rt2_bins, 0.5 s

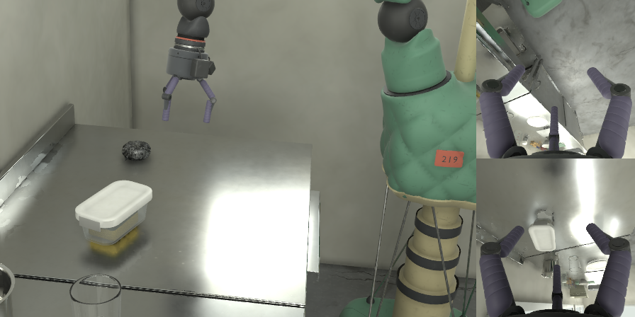R 366 -659 1021, 24 -9 -97, -16 98 -13, 102. L 493 -47 1142, 0 0 -100, 0 100 0, 102. Camera 1678 -404 1557, -90 -9 -42, -12 99 4

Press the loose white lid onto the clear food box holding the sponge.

1 128 128 128 128 128 128 0 128 128 128 128 128 128 0
